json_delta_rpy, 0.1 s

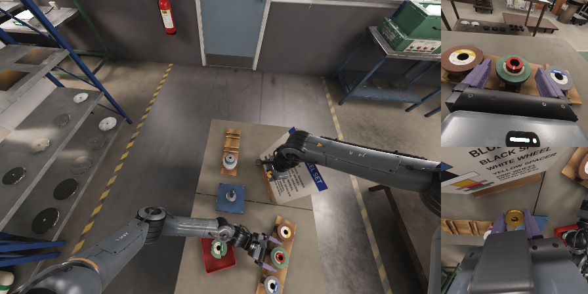R 492 -182 182, 0 0 -100, -95 -31 0, 39. L 170 -251 43, -21 -92 -34, -97 23 0, 94. Base. Camera 224 12 858, 48 9 -87, 19 -98 0

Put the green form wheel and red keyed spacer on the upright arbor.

{"right": {"grip": 0.31}, "left": {"position": {"x": -0.9, "y": -5.1, "z": -2.6}}}
